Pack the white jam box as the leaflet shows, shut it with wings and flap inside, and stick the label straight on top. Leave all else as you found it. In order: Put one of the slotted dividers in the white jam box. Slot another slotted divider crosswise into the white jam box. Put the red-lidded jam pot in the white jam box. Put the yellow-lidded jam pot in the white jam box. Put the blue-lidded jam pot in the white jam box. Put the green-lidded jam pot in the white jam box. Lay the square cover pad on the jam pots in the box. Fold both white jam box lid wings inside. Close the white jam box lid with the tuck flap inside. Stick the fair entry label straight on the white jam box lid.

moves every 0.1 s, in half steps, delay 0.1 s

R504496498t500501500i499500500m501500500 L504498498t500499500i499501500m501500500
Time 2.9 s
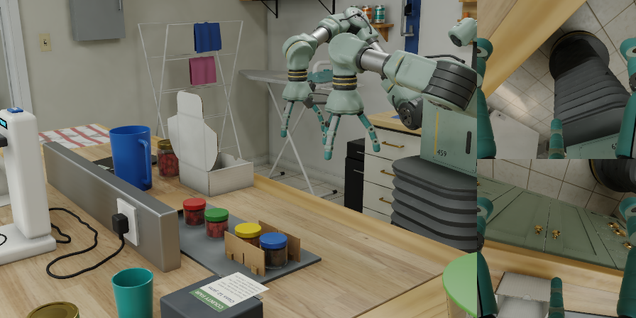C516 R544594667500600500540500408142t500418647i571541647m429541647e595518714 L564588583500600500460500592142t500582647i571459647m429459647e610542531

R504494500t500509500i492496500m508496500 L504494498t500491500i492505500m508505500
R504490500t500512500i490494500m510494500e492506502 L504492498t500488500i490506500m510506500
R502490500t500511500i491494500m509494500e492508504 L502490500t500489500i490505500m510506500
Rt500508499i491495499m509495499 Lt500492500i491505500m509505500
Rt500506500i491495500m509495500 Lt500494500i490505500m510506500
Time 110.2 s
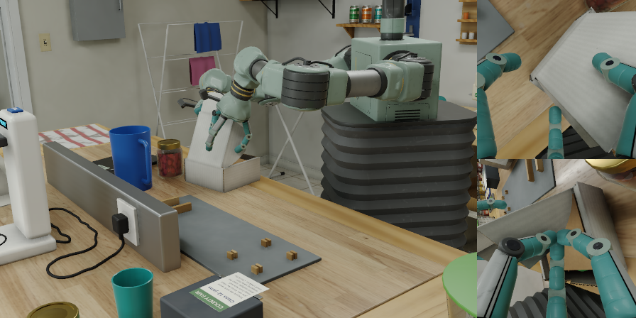C516 R473594644494557418525580554000t500493646i507504647m494504647e527577741 L485589611461589523456460581089t500553646i545474646m456472646e535541532

R492476498500474500500 L512476502500474500500
R496476502 L514476508502478500500
R500476502500492502500 L516478512502482498500
R500476506 L514478518504488498500
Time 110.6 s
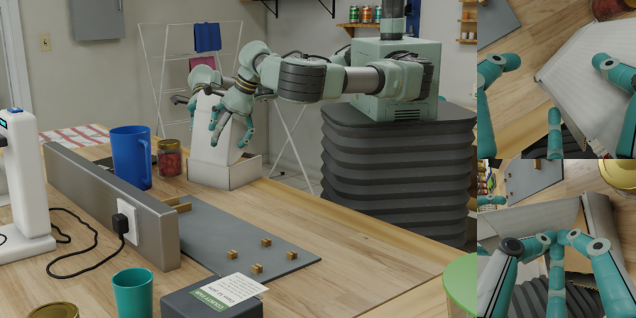C516 R471590644506557418518580557000t500493646i507504647m494504647e523572736 L487586611458589517445460573090t500552646i545474646m454470646e534538535

R500476508 L510478520504490500500
R500476510 L506480522504492500500
R502480508 L502482520
R502486504 L500486514
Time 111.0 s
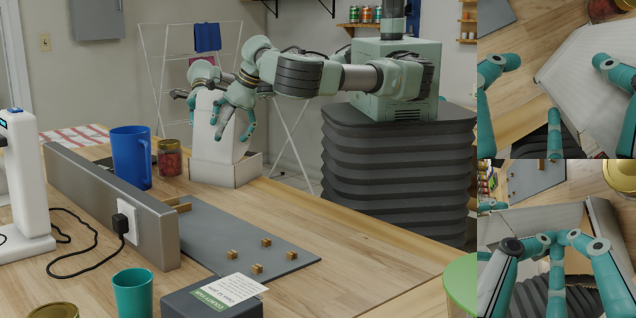C516 R471586646505557418517580558000t500493646i507504647m494504647e522570736 L489583615458589517441459569091t500552646i545474646m454469646e532536537

hold
Ri495498497
Rm504498497 L502496500
Rt500502498
Rt500502499m504497498 L500496498
R504496496500506500500t500502499m504497498 L494496492500504500500
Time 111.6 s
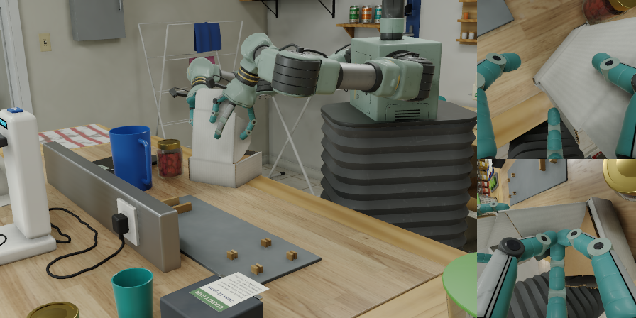C516 R471585646506557418517580558000t500493646i507504647m494505646e522569736 L488582616458589517440459569091t500552646i545474646m454469646e531535539

R504496490500512500500 L488496482500508502500
R504498486500516500500t500506497i490495494m509495495 L482496476500514502500
R504498484500518500500t500510495i486492491m513492491 L480498474502516502500
R504500484500518500500m513492491 L480498474502516500500t500502500i502499500m500504501
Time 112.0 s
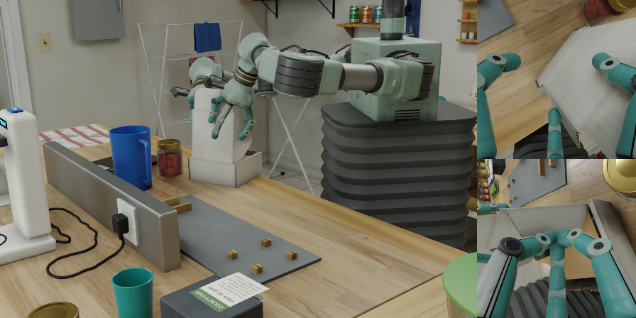C516 R471585645501557418520580556000t500493646i507504647m494505646e523570737 L487581614459589519444459572091t500552646i545474646m453469646e533535537

R502498484500518500500t500503498i493496496m505496497 L480498474500516500500m500504501
R504498484500518500500t500501499i496498498m503498498 L482498474500516500500t500501500
R504498484500518500500 L482498474500518500500m500501500
R506498482500518500500t500506497i491495495m508495495 L482498476500518500500m500499500
